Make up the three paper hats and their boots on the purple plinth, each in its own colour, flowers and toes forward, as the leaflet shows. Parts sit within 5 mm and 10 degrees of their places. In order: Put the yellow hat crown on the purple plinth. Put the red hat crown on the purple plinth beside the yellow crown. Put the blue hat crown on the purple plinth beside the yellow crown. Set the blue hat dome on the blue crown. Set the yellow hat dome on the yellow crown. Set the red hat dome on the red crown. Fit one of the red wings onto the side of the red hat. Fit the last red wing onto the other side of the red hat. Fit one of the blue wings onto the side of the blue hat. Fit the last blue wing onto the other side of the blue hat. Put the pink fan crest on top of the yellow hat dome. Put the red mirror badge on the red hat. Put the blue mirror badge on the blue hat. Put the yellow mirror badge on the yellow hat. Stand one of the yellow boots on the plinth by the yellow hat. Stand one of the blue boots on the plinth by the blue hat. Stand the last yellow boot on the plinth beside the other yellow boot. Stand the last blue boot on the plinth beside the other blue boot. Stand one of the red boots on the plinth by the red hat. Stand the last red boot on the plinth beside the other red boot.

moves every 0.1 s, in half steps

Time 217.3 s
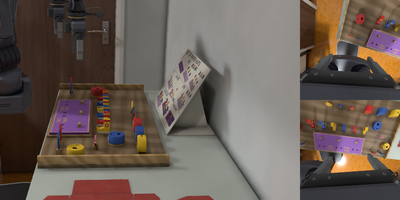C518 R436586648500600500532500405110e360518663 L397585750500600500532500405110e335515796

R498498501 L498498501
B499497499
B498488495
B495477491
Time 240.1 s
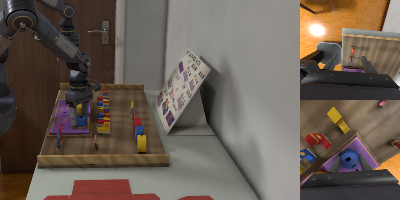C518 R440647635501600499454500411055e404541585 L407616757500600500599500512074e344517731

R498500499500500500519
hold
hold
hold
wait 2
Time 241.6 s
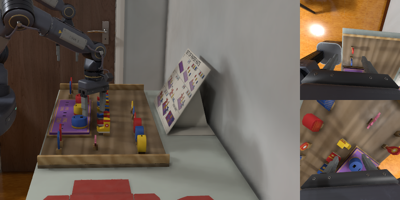C518 R457635628500600500430500428074e402540583 L407616757500600500599500512074e344517731

R617498445500568500500
R617500445500566500500
R616500447501564498500
R609502451501560498500
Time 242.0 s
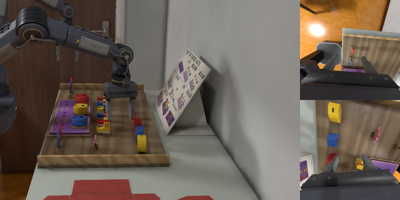C518 R482635617500600500405500468074e412550586 L407616757500600500599500512074e344517731

R601506455501550498500
R580520463498534499500
R548538479498516499500
R519544491
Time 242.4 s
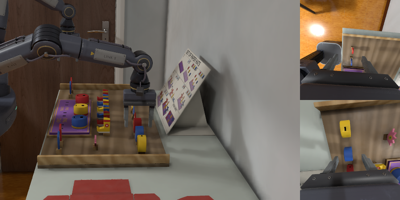C518 R496641611499600500401499488074e422564592 L407616757500600500599500512074e344517731

R506536495
R501522498
hold
hold
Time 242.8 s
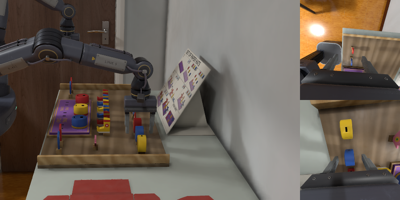C518 R497645610500600500401500488074e423567592 L407616757500600500599500512074e344517731

hold
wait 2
R498498499501500498460
R498498499501500498460
R496498499500500500460
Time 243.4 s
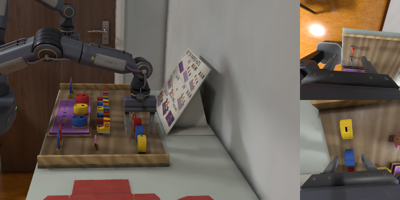C518 R497645610501600500401501488066e423566592 L407616757500600500599500512074e344517731

hold
R498498499500500500466
hold
hold
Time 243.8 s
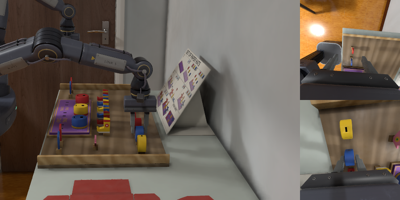C518 R497645610500600500401500488034e423566592 L407616757500600500599500512074e344517731

hold
hold
hold
R496488501
R496470501e499498498
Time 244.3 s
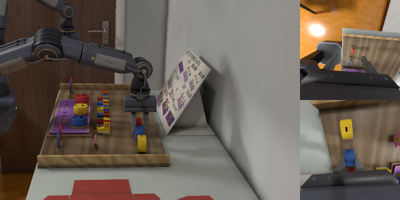C518 R497645610501600500401501488027e423566592 L407616757500600500599500512074e344517731

R491446503
R479426506
R454422520
R423430535
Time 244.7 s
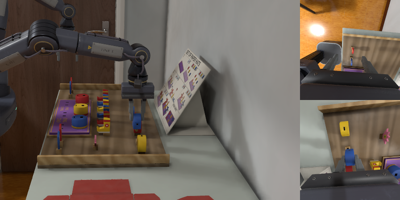C518 R493632612501600500401501488027e418558590 L407616757500600500599500512074e344517731

R396446546
R384468551
R380486554e437432487
R377494555499502502500e442444491
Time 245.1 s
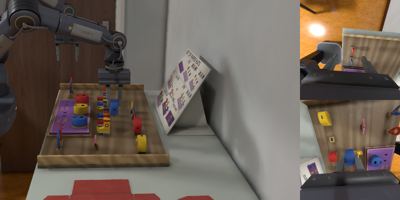C518 R470624622501600500401501488027e404540587 L407616757500600500599500512074e344517731

R379498556
R388504552
R406512543
R425520534
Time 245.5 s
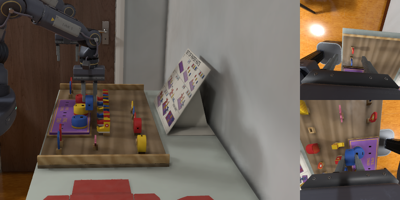C518 R448625632501600499401501489027e394531587 L406616757500600500599500512074e344517731

R454524522
R476526510
R491520503
R498510499
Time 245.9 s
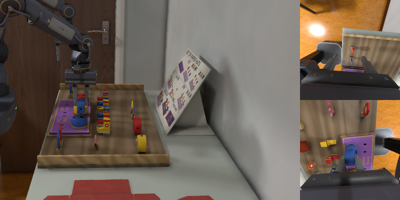C518 R441630635500600499401500489027e394531588 L407616757500600500599500512074e344517731

hold
hold
R498498499
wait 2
R500500500
R500502500502500499500
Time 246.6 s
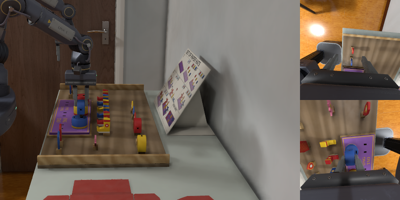C518 R442630635500600499401500489027e394531588 L407616757500600500599500512074e344517731

R500504500
R500504500
R500506500
R498508499
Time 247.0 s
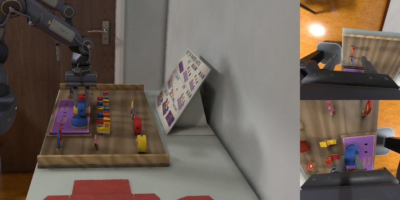C518 R442632635501600500401501489027e394531588 L407616757500600500599500512074e344517731

R496510499
R498508499
R498508499
R498508499
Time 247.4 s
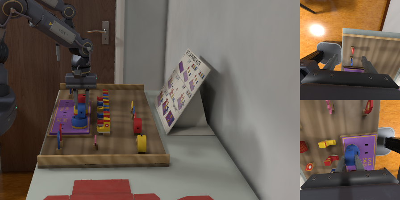C518 R442634635501600500401501489027e395532589 L407616757500600500599500512074e344517731

R498506499
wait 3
R499500498500500500515
hold
hold
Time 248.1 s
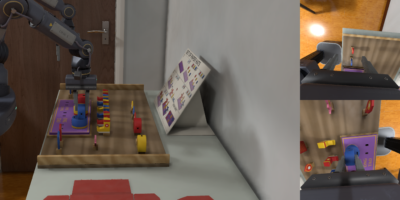C518 R442635635501600500401501489027e396532589 L407616757500600500599500512074e344517731

hold
R498498499
hold
R498484499
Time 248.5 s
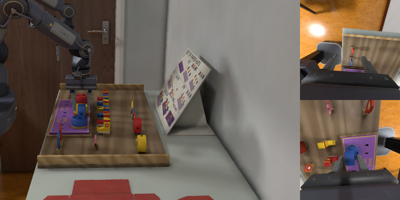C518 R442635635501600500401501489042e396532589 L407616757500600500599500512074e344517731

R498462499
R512450487
R540454464e496504480
R570472442
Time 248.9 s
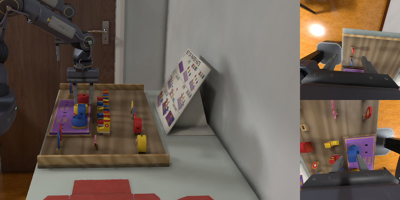C518 R446626632501600500401501489042e393531587 L406616757500600500599500512074e344517731

R589488425
R596496418
R599498413
R602500411
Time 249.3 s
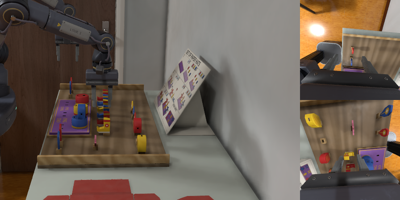C518 R466625616500600501401500489042e400538583 L407616757500600500599500512074e344517731

R601502413
R601508415498500499500
R600516417e567584499
R592534423
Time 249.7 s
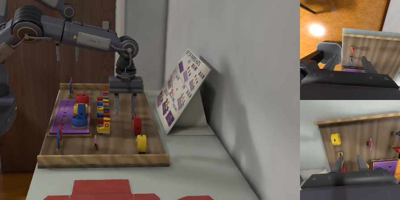C518 R487626599500600500401500489042e412552582 L407616757500600500599500512074e344517731

R575552437
R552564457
R528568477
R509558492
